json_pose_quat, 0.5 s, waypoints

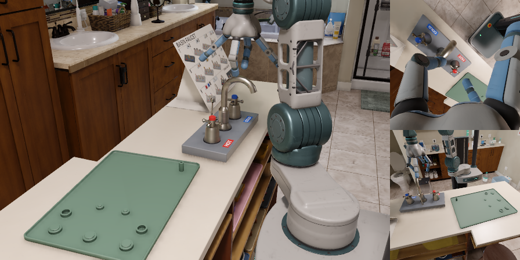R 342 -405 263, 0 -1 -100, 9 100 0, 60, tips 0 -39 158, 124 0 138, 0 39 157, -124 0 139. Base. Camera 83 696 589, 31 -85 -43, -94 -34 -1
{"arm": {"position": [0.342, -0.405, 0.263], "rotation": [0.002, 0.043, 0.999, -0.002], "gripper": 0.060, "thumb": [0.000, -0.039, 0.158], "index": [0.124, 0.000, 0.138], "middle": [0.000, 0.039, 0.157], "ring": [-0.124, 0.000, 0.139]}, "base": [0.000, 0.000, 0.000]}

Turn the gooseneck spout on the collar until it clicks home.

{"arm": {"position": [0.327, -0.385, 0.265], "rotation": [0.000, 0.043, 0.999, 0.001], "gripper": 0.059, "thumb": [0.000, -0.039, 0.157], "index": [0.124, 0.000, 0.139], "ring": [-0.123, 0.000, 0.139]}}
